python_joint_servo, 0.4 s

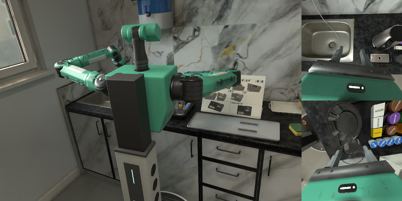R joints 82 26 -95 108 80 -85 -1, 505 -40 98, 0 0 -100, 99 -10 0, 73. L joints 134 78 -121 116 81 -68 24, 581 432 345, 59 -1 -81, -22 -96 -15, 56. Torso joints 662. Base. Camera -943 -517 804, 83 40 -39, 40 -91 -10
right.servo_j([1.423, 0.445, -1.650, 1.879, 1.394, -1.477, -0.021])
right.gripper.move(0.073)
left.servo_j([2.345, 1.357, -2.119, 2.032, 1.416, -1.188, 0.424])
left.gripper.move(0.056)
torso.move(0.662)
base.move(0.000, 0.000, 0.000)

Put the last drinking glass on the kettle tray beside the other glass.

right.servo_j([1.461, 0.453, -1.614, 1.905, 1.436, -1.513, -0.011])
right.gripper.move(0.088)
left.servo_j([2.345, 1.358, -2.119, 2.032, 1.416, -1.189, 0.424])
